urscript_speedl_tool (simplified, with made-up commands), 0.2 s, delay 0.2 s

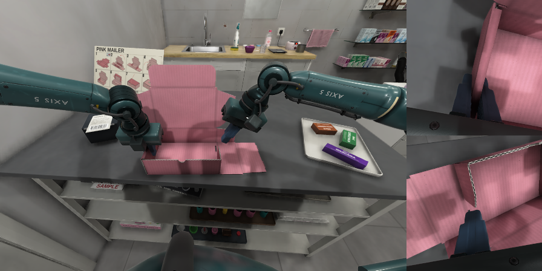R 70 297 353, -41 91 8, -91 -41 -2, 0. L -174 352 350, 0 97 25, 100 0 1, 9. Camera 393, 0 63 78, 100 0 0

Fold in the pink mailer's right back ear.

right: speedl(in_tool([-0.104, -0.169, 0.014, -0.56, 0.30, 0.06]), a=5)
right: rq_move(255)
left: speedl(in_tool([0.000, 0.000, 0.000, 0.00, 0.00, 0.00]), a=5)
left: rq_move(255)
